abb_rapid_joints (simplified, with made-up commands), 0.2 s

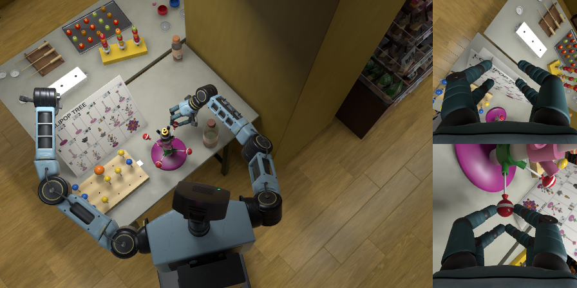R joints 63 15 -57 53 88 -74 -63, 596 -19 123, -1 61 -79, 4 79 61, 23, tips 18 -19 130, 19 20 131, -19 7 127, -19 -7 127. L joints 109 47 -95 57 -98 87 -12, 638 436 353, 33 19 -93, 89 -38 24, 40, tips 19 28 131, 19 -28 131, -19 -27 131, -19 27 131. Torso joints 636. Base. Camera -233 55 1897, 36 -11 -93, -24 -97 3
T_ROB_R: MoveAbsJ [62.5,14.9,-57.3,52.7,88.0,-74.2,-62.9], v10, fine, tool0;
T_ROB_R: g_MoveTo 22.6;
T_ROB_R: Set_thumb [17.9,-18.7,129.9];
T_ROB_R: Set_index [18.6,20.2,131.2];
T_ROB_R: Set_middle [-18.6,6.7,126.9];
T_ROB_R: Set_ring [-18.6,-6.6,126.9];
T_ROB_L: MoveAbsJ [108.7,47.1,-95.0,57.0,-98.2,86.8,-11.9], v10, fine, tool0;
T_ROB_L: g_MoveTo 39.7;
T_ROB_L: Set_thumb [18.8,28.0,130.7];
T_ROB_L: Set_index [18.6,-27.9,131.0];
T_ROB_L: Set_middle [-18.6,-27.3,131.0];
T_ROB_L: Set_ring [-18.6,27.3,131.1];
Set_torso [636.3];
Set_base [0.0,0.0,0.0];

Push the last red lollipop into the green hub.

T_ROB_R: MoveAbsJ [62.6,14.7,-57.4,52.3,88.0,-74.1,-63.1], v10, fine, tool0;
T_ROB_R: g_MoveTo 33.4;
T_ROB_R: Set_thumb [17.9,-26.2,130.3];
T_ROB_R: Set_index [18.6,27.1,130.7];
T_ROB_R: Set_middle [-18.6,17.2,128.3];
T_ROB_R: Set_ring [-18.6,-17.0,128.3];
T_ROB_L: MoveAbsJ [108.7,46.9,-95.0,56.8,-98.2,86.7,-12.0], v10, fine, tool0;
T_ROB_L: g_MoveTo 39.5;
T_ROB_L: Set_index [18.6,-27.8,131.0];
T_ROB_L: Set_middle [-18.6,-27.0,131.3];
T_ROB_L: Set_ring [-18.6,27.3,131.2];
Set_base [0.1,0.0,0.0];
